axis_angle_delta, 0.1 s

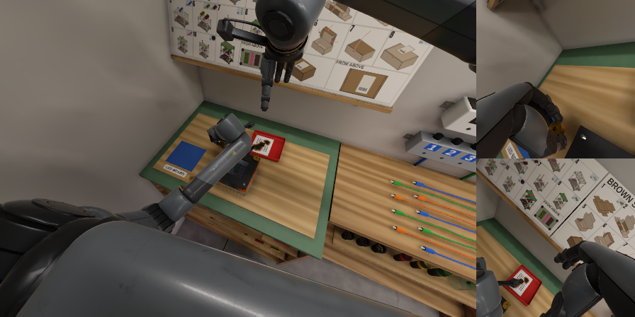R 502 48 454, 0 0 -100, 100 0 0, 96, tips 17 -13 122, 29 106 123, 6 107 125, -18 107 121. L 552 216 127, 0 -2 -100, -62 -78 2, 18, tips 16 -30 123, 25 -64 124, 6 -66 124, -14 -43 57. Base. Head 16 56. Camera 118 19 711, 54 15 -83, 28 -96 0

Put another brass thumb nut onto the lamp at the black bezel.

right position: 0.0 0.1 0.0
left position: 0.9 -2.2 -0.7; rotation: 0.03 0.01 1.00 17.0; gripper: 0.4; thumb: 0.1 -1.7 -0.5; index: 0.0 0.7 -0.2; middle: 0.0 1.1 -0.4; ring: 0.0 0.0 0.0
base: 0.0 0.0 0.0
head: 0.1 0.0
